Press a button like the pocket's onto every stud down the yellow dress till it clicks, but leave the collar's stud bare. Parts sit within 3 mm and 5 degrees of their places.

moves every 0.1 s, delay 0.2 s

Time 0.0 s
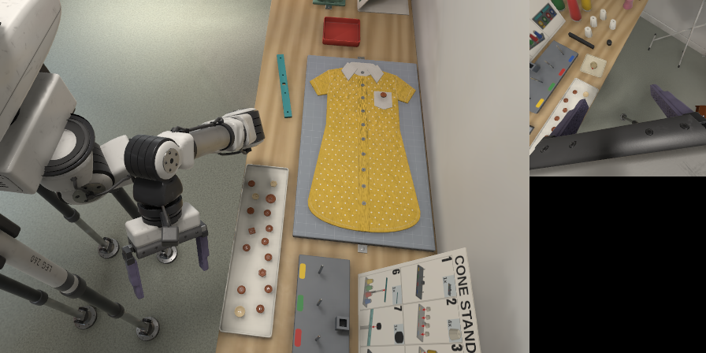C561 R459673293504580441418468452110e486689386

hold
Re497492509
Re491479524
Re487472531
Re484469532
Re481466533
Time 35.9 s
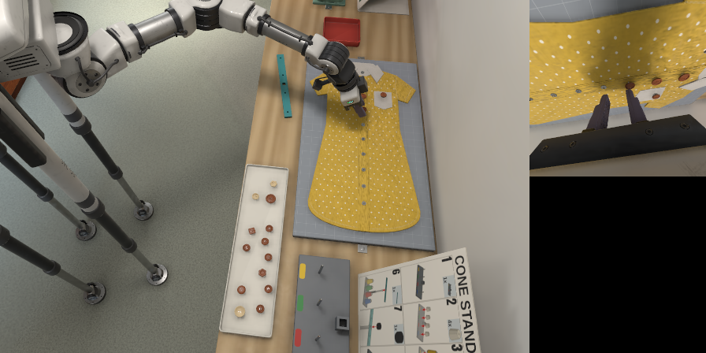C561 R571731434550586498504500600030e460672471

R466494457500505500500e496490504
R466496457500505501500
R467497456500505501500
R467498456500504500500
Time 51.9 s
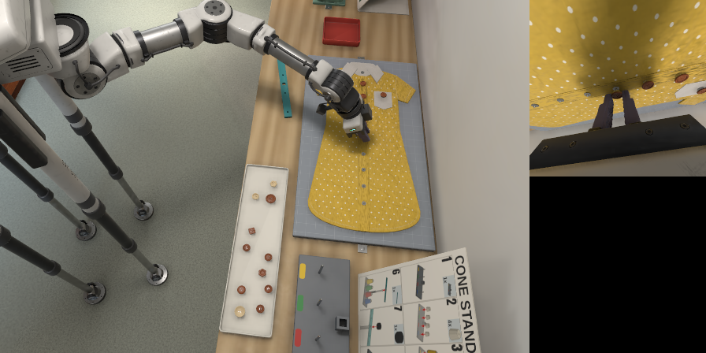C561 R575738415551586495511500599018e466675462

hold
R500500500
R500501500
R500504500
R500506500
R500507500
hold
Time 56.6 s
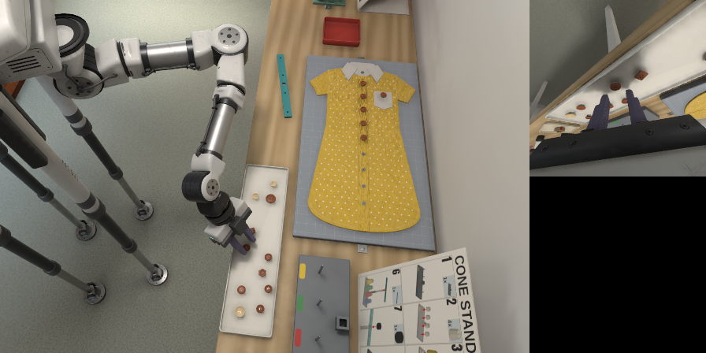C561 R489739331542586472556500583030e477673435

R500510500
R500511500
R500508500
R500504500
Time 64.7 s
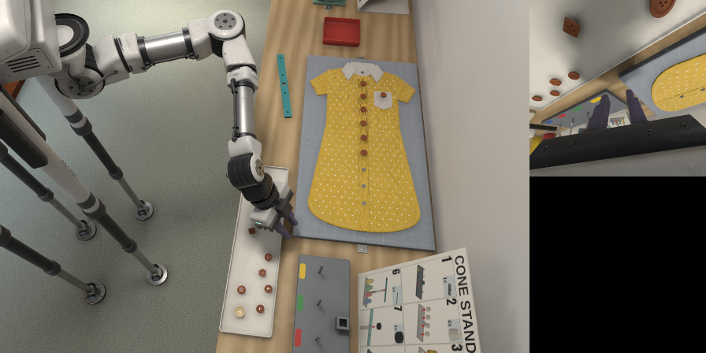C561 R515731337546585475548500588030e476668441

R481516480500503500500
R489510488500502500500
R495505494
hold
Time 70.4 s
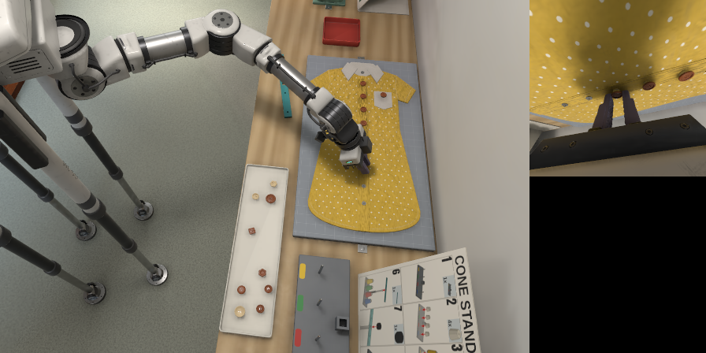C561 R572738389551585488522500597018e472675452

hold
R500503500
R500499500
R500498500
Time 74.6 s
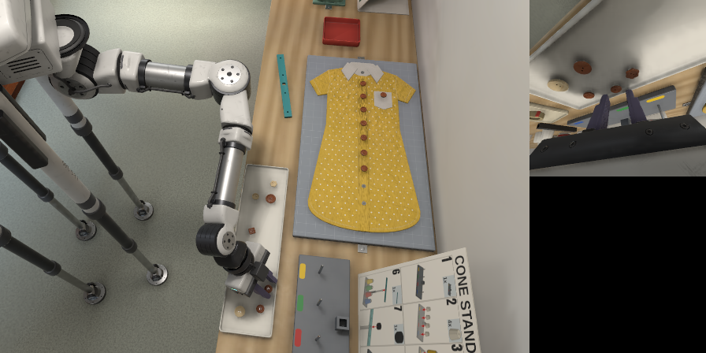C561 R503741305549584477541501591030e479674407

R500502500
hold
hold
R500500500500500500470
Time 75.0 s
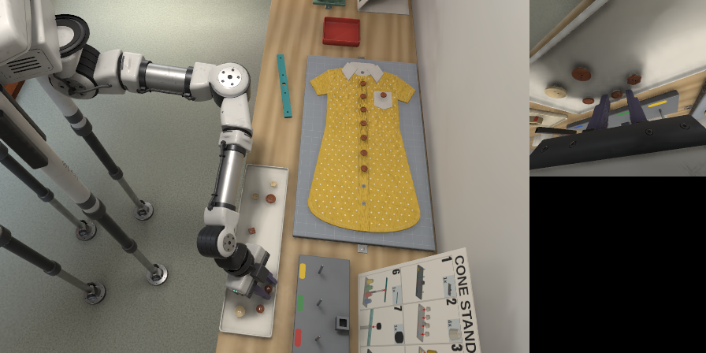C561 R503744305549584477542500591030e479676406

hold
hold
hold
hold
hold
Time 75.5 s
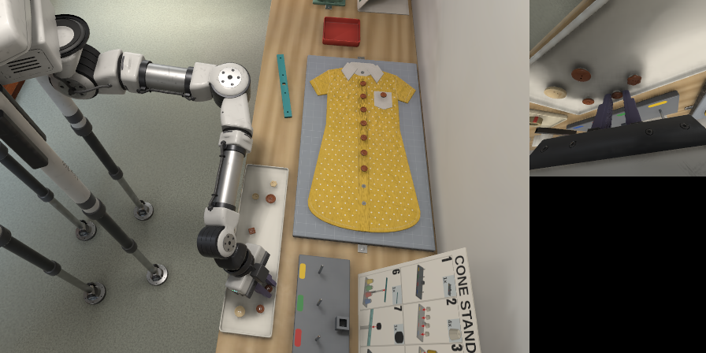C561 R503744305549584477542500591019e479676406

R501498501
R503488506e501490506
R505477513500499500500e502483513
R512472527500498500500
R519475539500498500500
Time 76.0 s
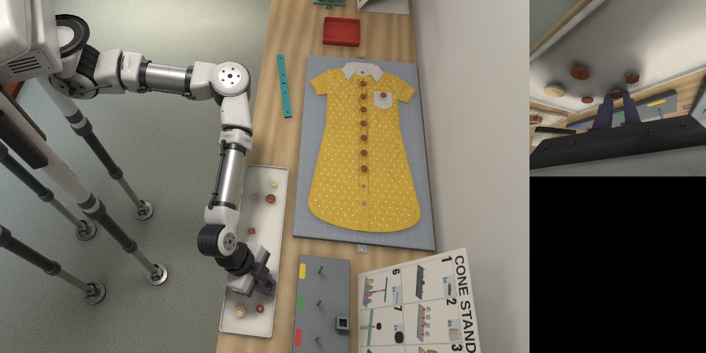C561 R504742306549584477541500591018e479674407

R524482546500498500500e498487545
R526487547500498500500e496488543
R529491547501497500500e494491543
R532493545500497500500e493494538
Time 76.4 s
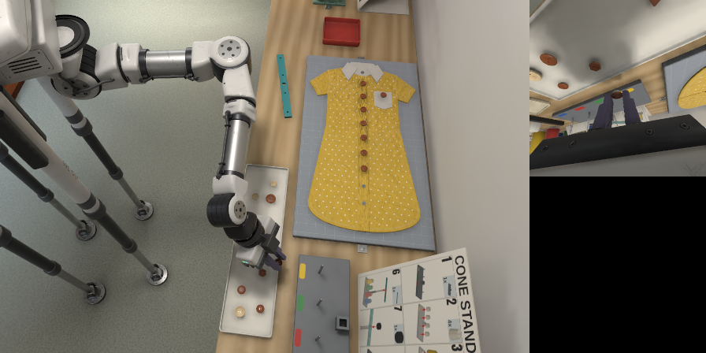C561 R511732321550584478539501592018e479668422

R534498544500498500500e492499535
R536498542500498500500e491498533
R538500541500497500500e492501526
R540501539500497500500e493503521
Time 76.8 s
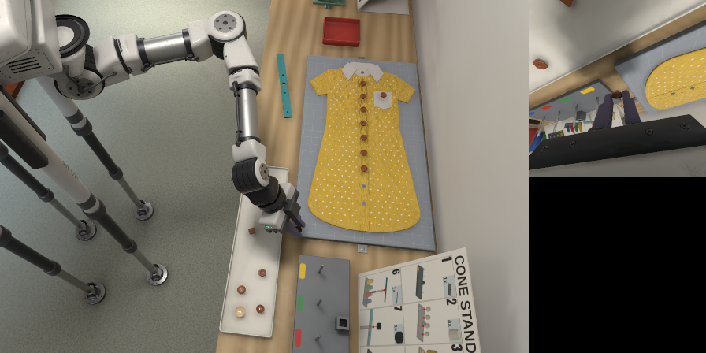C561 R524729340551584480536500593018e476665439

R542503536500498500500e494504517
R544504535500498499500e496504511
R546505532500497499500e499506504
R546506530500497500500e500510501
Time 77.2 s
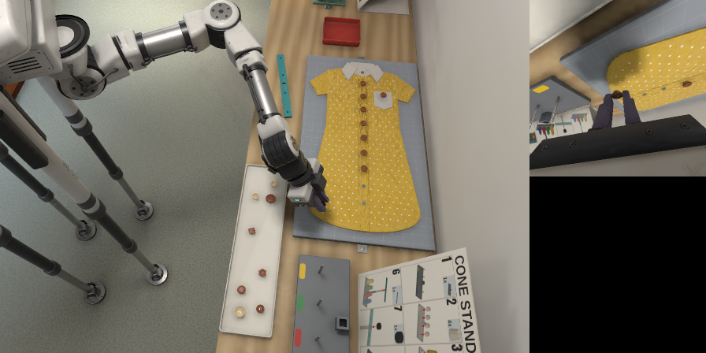C561 R540729357551584482533500595018e473666449

R545508526500498500500e503510494
R541510522500498500500e503510492
R532509516e504509491
R522507510500499499500
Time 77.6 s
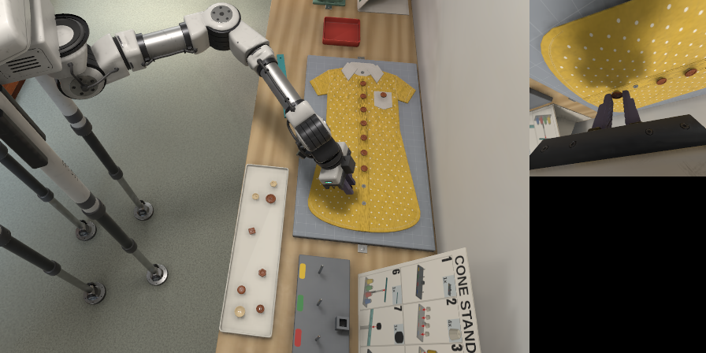C561 R560732371552584484529500596018e473669449

R511504505
R504501502
hold
hold
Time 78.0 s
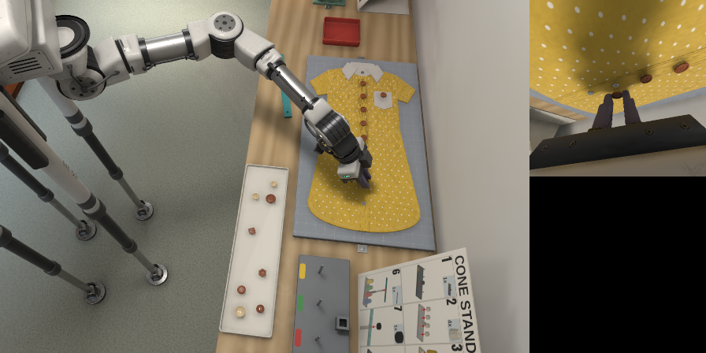C561 R570735376552584485528500596018e474673446

R500503499
R500507499
R500509499
R500508499
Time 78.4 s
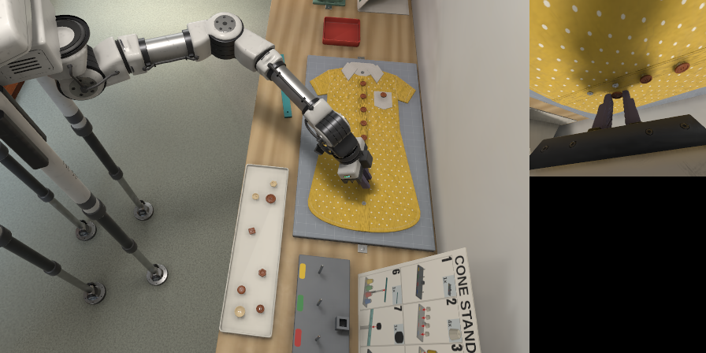C561 R570736376553584485528500596018e474673446

R500505500
hold
hold
hold
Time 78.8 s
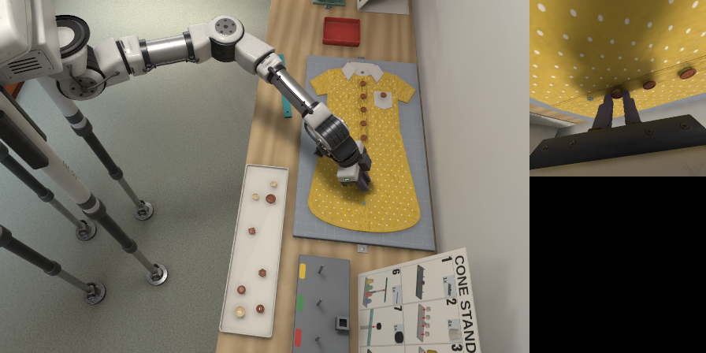C561 R570738376553584485528500596018e474675445

R500504500
R500507500
R500507500
hold
R500503500
R500499500
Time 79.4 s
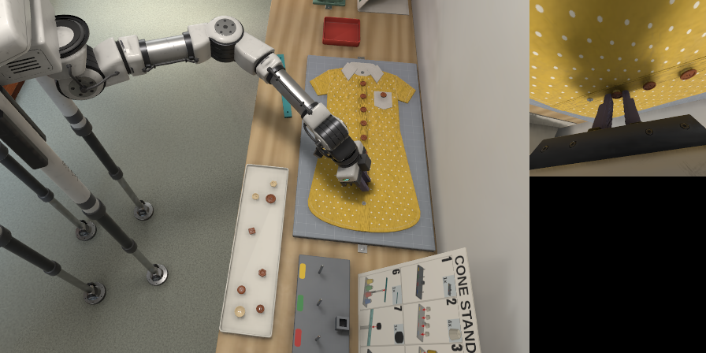C561 R570739376553583485528500596018e474675446

R500498500
hold
hold
R500498500500500500512
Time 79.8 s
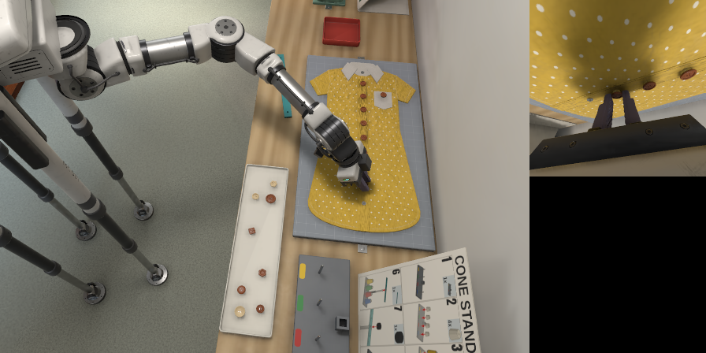C561 R570739376552584485528500596018e474675446

hold
hold
hold
hold
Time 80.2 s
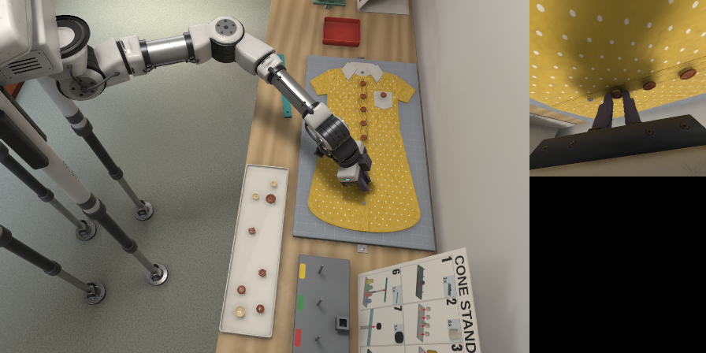C561 R570739376552584485528500596018e474675445

hold
R496496498
R488486494500502500500e499488505
R477479487500504500500e497484509
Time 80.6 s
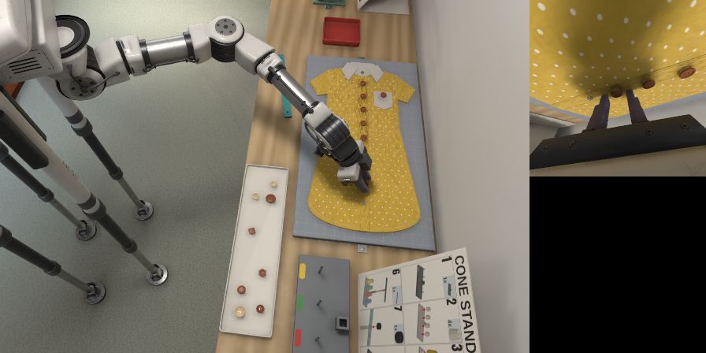C561 R570738375552584485528500596030e474675445

R465480479500505500500e496484510
R457485473500505500500e496487509
R455490469500506500500e498490504
R456492467500506501500e500492499
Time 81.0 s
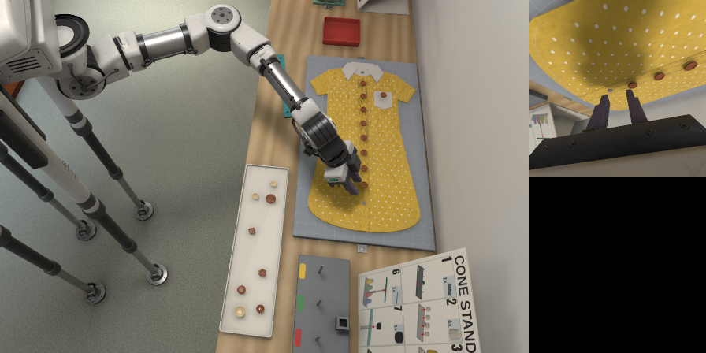C561 R559730368552584482533500594030e473669449

R456495465500506501500e502494494
R457497464500506500500e504493488
R459498463500506500500
R461500461500506501500
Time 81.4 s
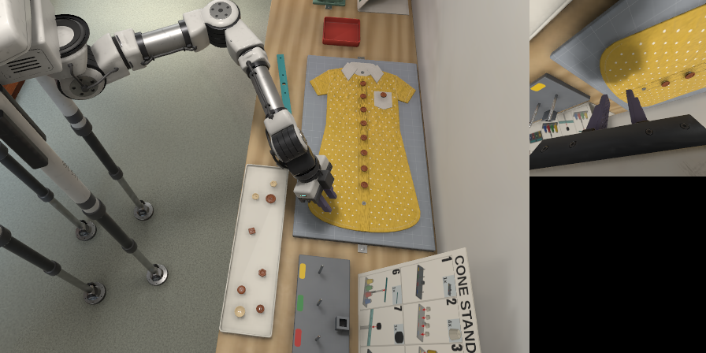C561 R540727354550584477541500591030e473666449

R462501459500505501500e508501475
R464503457500506500500e508498471
R465504456500506500500
R468506456500506500500
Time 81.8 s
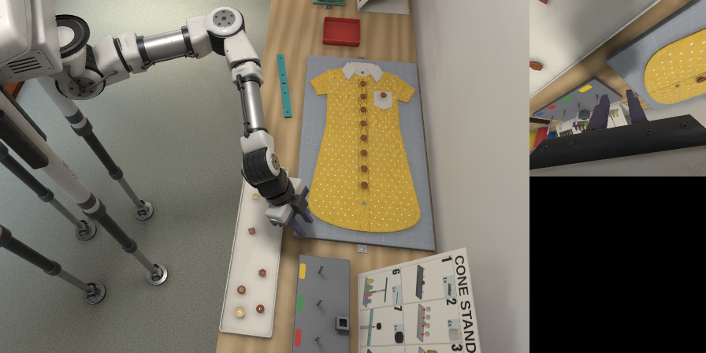C561 R526727339548584474547500588030e476665441

R470506454500506500500e506504463
R471508453500506500500e505506458
R473510453500505500500e502508458
R475514454500505500500e501511458
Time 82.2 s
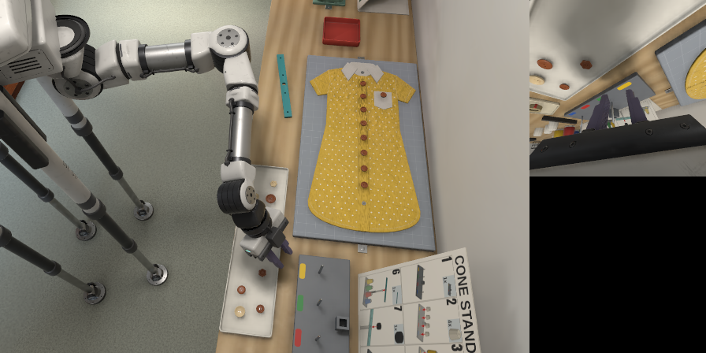C561 R510730317545584469556500583030e479666426

R479517457500505500500e498512461
R484514464499505500500e498508468
R488515475500504500500
R494508485
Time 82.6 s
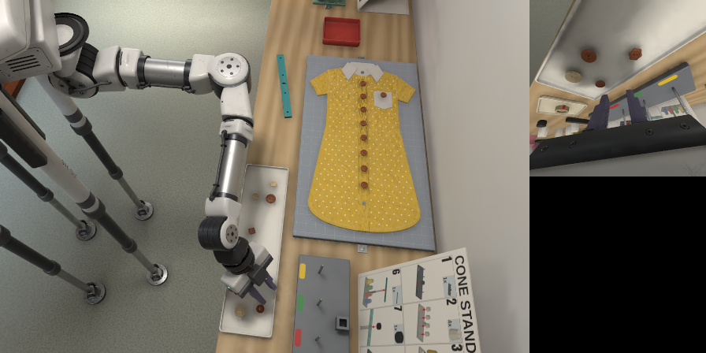C561 R501736298543584466562500579030e479670408

R497505494
hold
hold
hold
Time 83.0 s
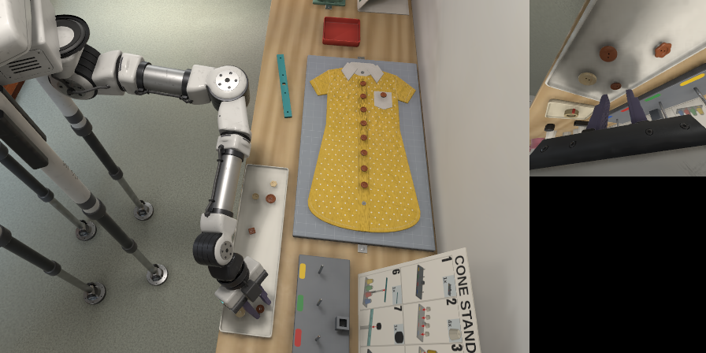C561 R498739293542584465564500577030e479673401

R500505500
R500510500
R500512500
R500509500
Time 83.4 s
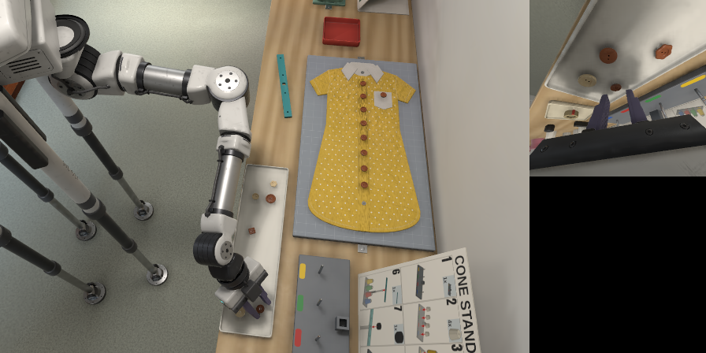C561 R498740293542584465564500577030e479673401

hold
R500501500
hold
hold
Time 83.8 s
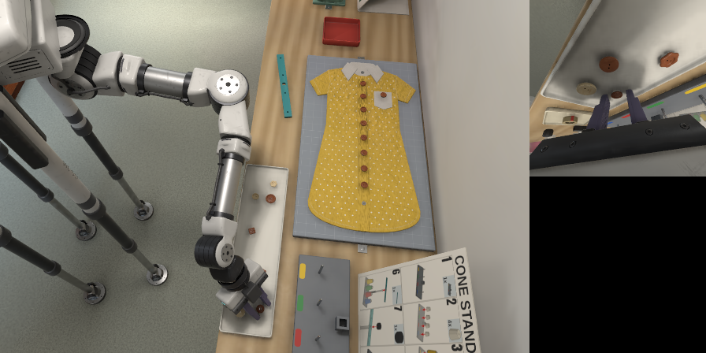C561 R498744293542584465564500577030e478676401

R500500500500500500470
hold
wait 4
R501494504
R503482510500498500500
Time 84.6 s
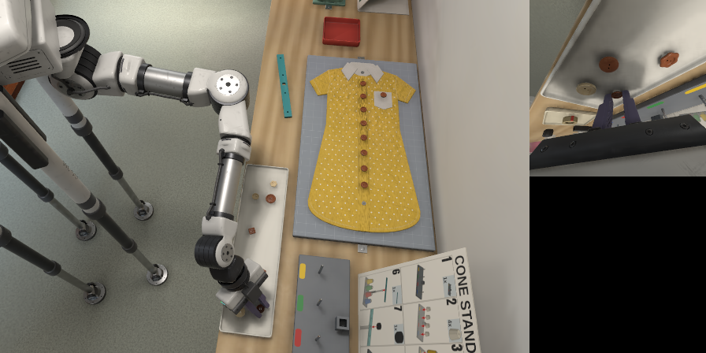C561 R498744293542584465564500577018e478676401

R507474522500496500500e504483522
R513474537500495500500e503480534
R519478548500495500500e502484545
R522484552500495501500e499487548
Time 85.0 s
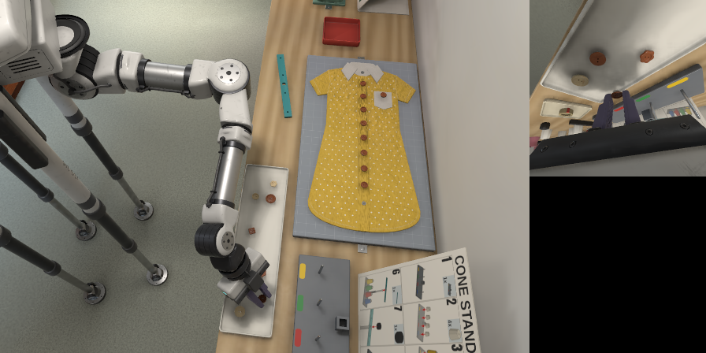C561 R500736299544584467561500579018e479672406

R526489551500494501500e497490546
R529493549500494500500e495494543
R533495547500494500500e493494540
R536499546501495500500e492497536
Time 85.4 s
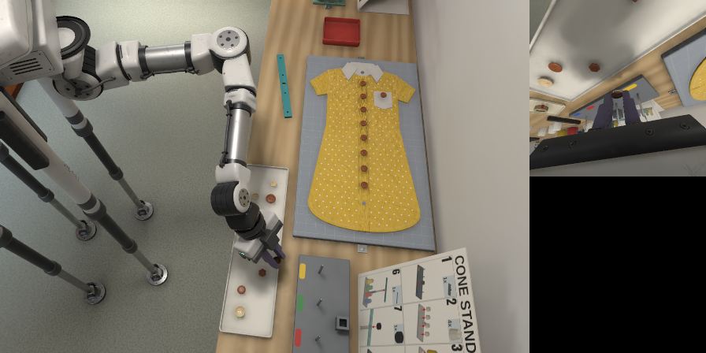C561 R510729321546584470554501584018e479667425

R540499543501495500500e493500529
R543499539500494500500e494502523
R545503536500494500500e495504517
R548504533500494500500e496504512
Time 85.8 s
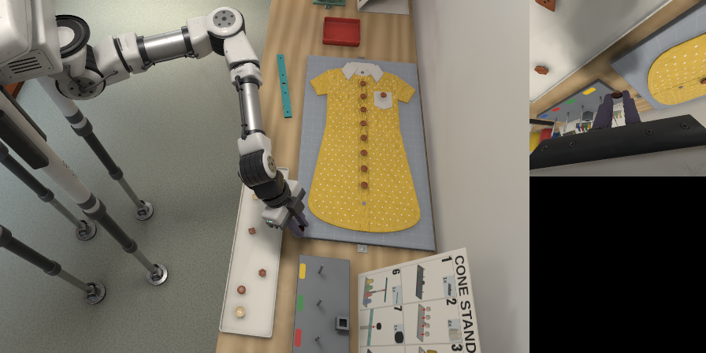C561 R526728340548584474548500588018e476665441

R551505529500494499500e499504503
R552506525500494499500e501506497
R551507521500495500500e504510490
R549508518500495500500e505512486
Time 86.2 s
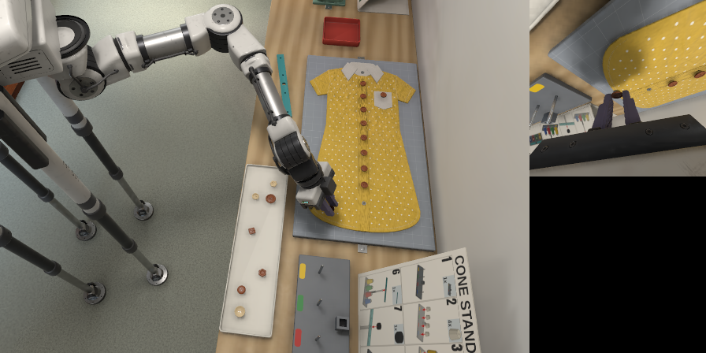C561 R544730353550584478541500591018e474667445

R541509513500496499500e505511485
R531509508500497499500e503509487
R519506504
R508503502500499500500
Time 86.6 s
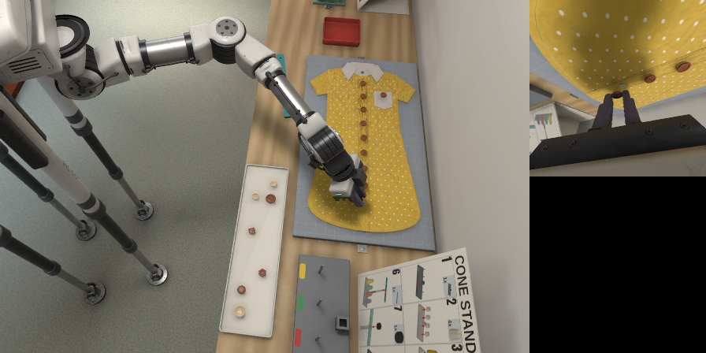C561 R565734362551584481534500594018e476671440

hold
hold
R499500499
hold
hold
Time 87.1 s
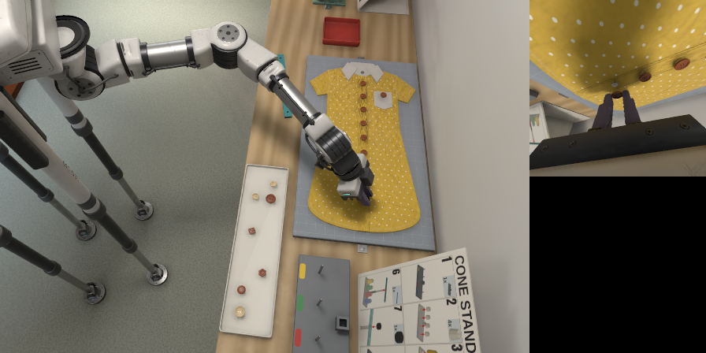C561 R569735363551584482533500594018e477673438

R500500499
hold
hold
hold
R500503500
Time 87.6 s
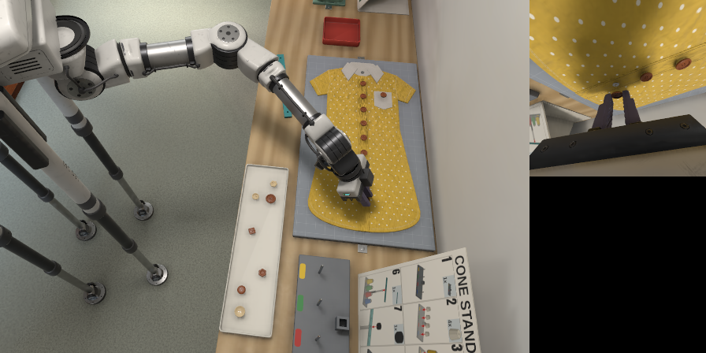C561 R568735362551584482533500594018e477673437

R500506500
R500508500
R500508500
R500505500
hold
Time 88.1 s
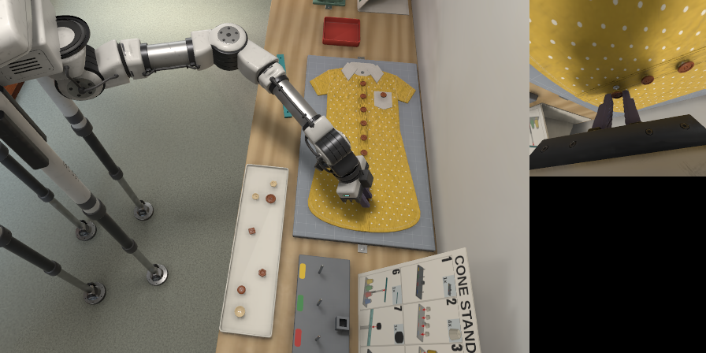C561 R569737362551584482533500594018e477674437

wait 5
R500500501
hold
hold
R500504500
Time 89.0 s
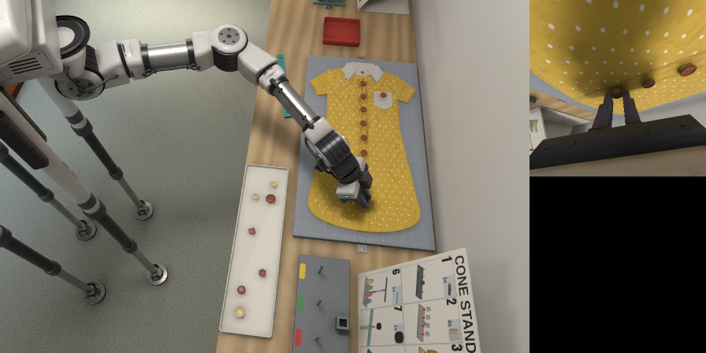C561 R569738362551584482533500594018e477675437

R500507500
R500507500
hold
R500502501
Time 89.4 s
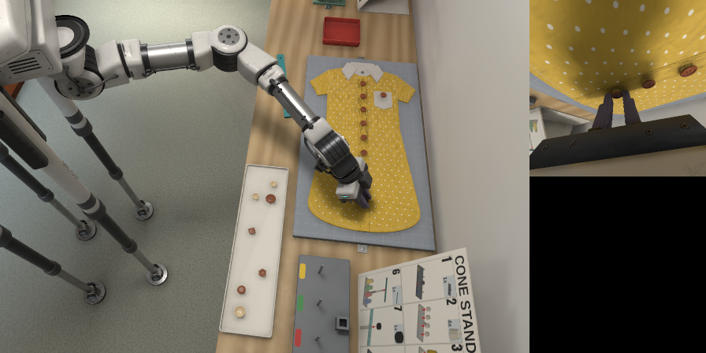C561 R569738362552583482533500594018e477675437

R500498501
hold
hold
R500497500500500500522
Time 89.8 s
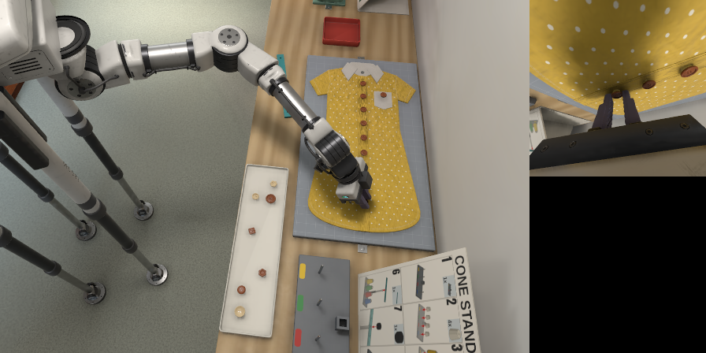C561 R569739362551584482533500594018e477675437

hold
hold
hold
R500501500
hold
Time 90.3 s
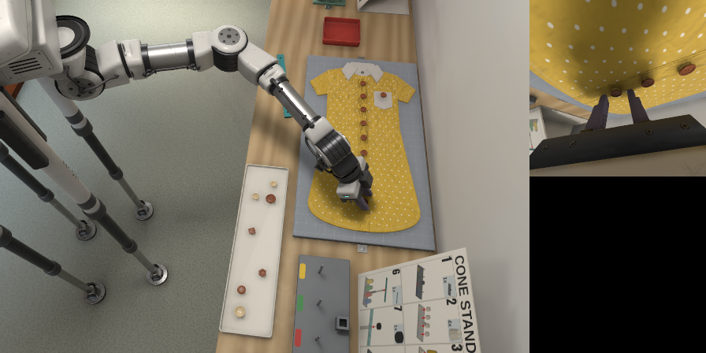C561 R569738362551584482533500594040e477675437

R500499500
R498489501e500489502
R494477502e498484508
R486467505e496480515
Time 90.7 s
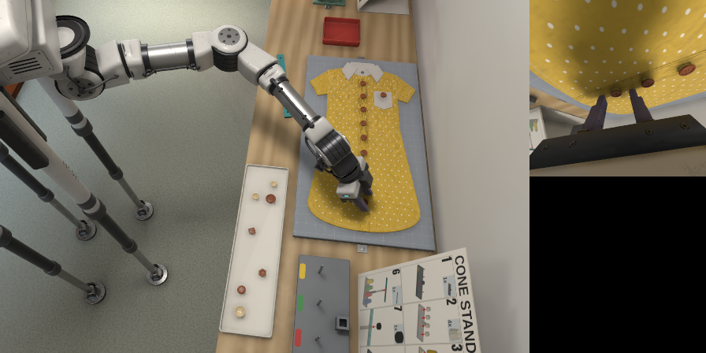C561 R569738362551584482533500594040e477675437

R477465509e492479524
R469467512e489477529
R464471513e487478530
R464476513e486480528
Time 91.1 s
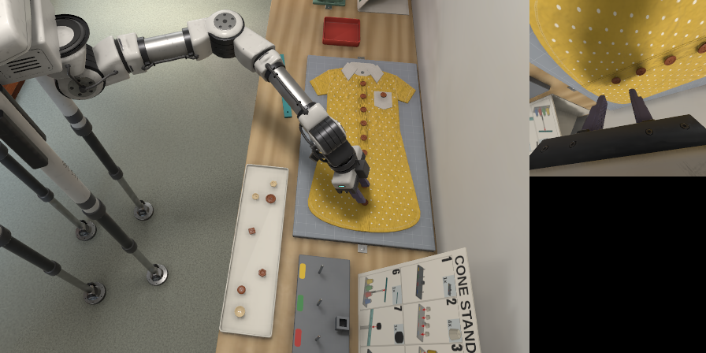C561 R563726364552584482533500594040e475667444

R466482513
R472488511
R480492507
R489497503
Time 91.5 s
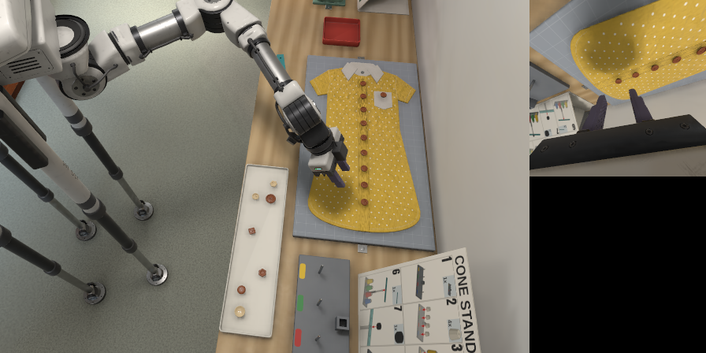C561 R548715370552584482533500594040e469659456

hold
R500500500
hold
hold
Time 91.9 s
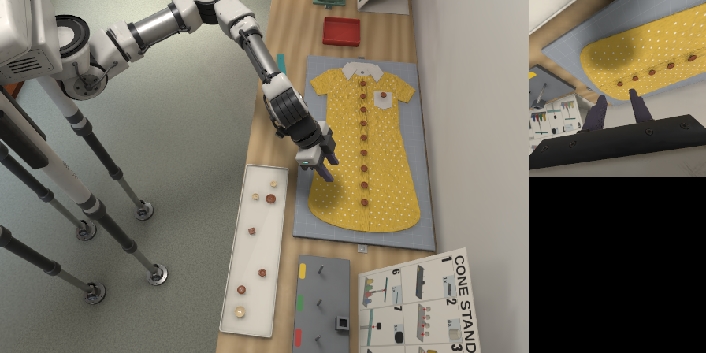C561 R542713371551584482533500594040e467657459

hold
hold
hold
hold
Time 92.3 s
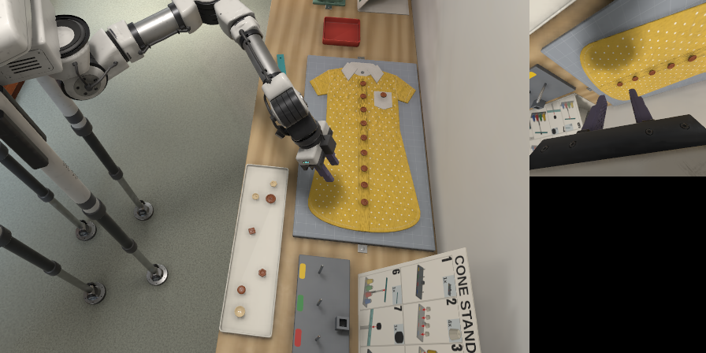C561 R543713371551584482533500594040e467657459

hold
hold
hold
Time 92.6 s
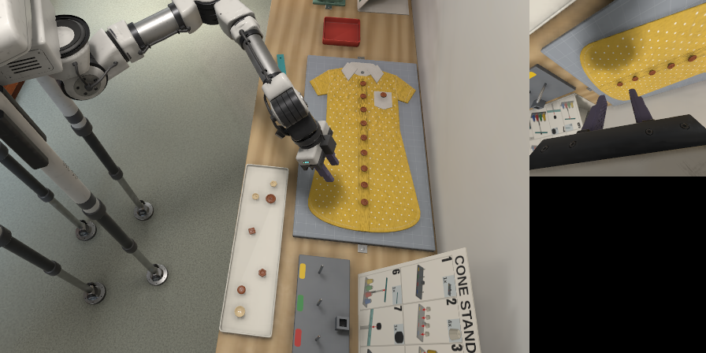C561 R543713371551584482533500594040e467657459

hold
hold
hold
hold
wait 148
done
